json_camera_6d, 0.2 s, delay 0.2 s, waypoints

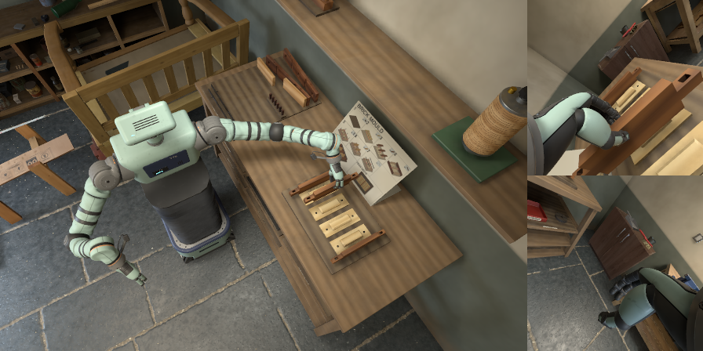R -482 391 1210, 0 50 87, 75 58 -33, 32, tips 13 17 104, 18 62 105, 3 62 105. L 312 38 1381, 2 58 81, -45 -72 53, 15, tips 13 -25 105, 18 -53 106, 4 -53 105. Base. Camera 1388, 0 -50 -87
{"right": {"position": [-0.482, 0.391, 1.210], "rotation": [0.667, -0.645, 0.373, 0.745, 0.577, -0.333], "gripper": 0.032, "thumb": [0.013, 0.017, 0.104], "index": [0.018, 0.062, 0.105], "middle": [0.003, 0.062, 0.105]}, "left": {"position": [0.312, 0.038, 1.381], "rotation": [-0.892, 0.377, -0.249, -0.451, -0.721, 0.525], "gripper": 0.015, "thumb": [0.013, -0.025, 0.105], "index": [0.018, -0.053, 0.106], "middle": [0.004, -0.053, 0.105]}, "base": [0.000, 0.000, 0.000]}

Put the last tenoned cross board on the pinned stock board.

{"right": {"position": [-0.482, 0.390, 1.210], "rotation": [0.660, -0.649, 0.378, 0.751, 0.572, -0.331], "gripper": 0.032, "thumb": [0.013, 0.017, 0.104], "index": [0.019, 0.063, 0.105], "middle": [0.003, 0.062, 0.105]}, "left": {"position": [0.311, 0.037, 1.381], "rotation": [-0.890, 0.381, -0.249, -0.455, -0.718, 0.527], "gripper": 0.001, "thumb": [0.015, -0.041, 0.099], "index": [0.017, -0.042, 0.102], "middle": [0.004, -0.049, 0.103]}, "base": [0.072, -0.013, -0.003]}
